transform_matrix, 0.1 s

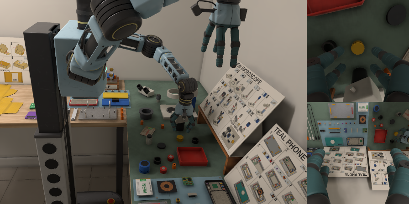R 442 -359 1341, 0 0 -100, 0 100 0, 112, tips 19 -66 131, 19 66 131, -19 66 131, -19 -66 131. L 479 -6 872, 0 0 -100, -97 25 0, 47, tips 19 31 131, 19 -32 131, -19 -31 131, -19 32 131. Base. Camera 169 -1008 1530, 14 88 -46, 99 -12 7
right matrix: -1.000 0.000 -0.002 0.442 0.000 1.000 0.002 -0.359 0.002 0.002 -1.000 1.341; gripper: 0.112; thumb: 0.019 -0.066 0.131; index: 0.019 0.066 0.131; middle: -0.019 0.066 0.131; ring: -0.019 -0.066 0.131
left matrix: -0.251 -0.968 0.001 0.479 -0.968 0.251 0.003 -0.006 -0.003 0.000 -1.000 0.872; gripper: 0.047; thumb: 0.019 0.031 0.131; index: 0.019 -0.032 0.131; middle: -0.019 -0.031 0.131; ring: -0.019 0.032 0.131
base: 0.000 0.000 0.000

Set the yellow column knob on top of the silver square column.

right matrix: -1.000 0.000 -0.003 0.442 0.000 1.000 0.001 -0.359 0.003 0.001 -1.000 1.341
left matrix: -0.250 -0.968 0.001 0.480 -0.968 0.250 0.003 -0.006 -0.003 0.000 -1.000 0.852; gripper: 0.037; thumb: 0.019 0.026 0.131; index: 0.019 -0.027 0.131; middle: -0.019 -0.026 0.131; ring: -0.019 0.027 0.131
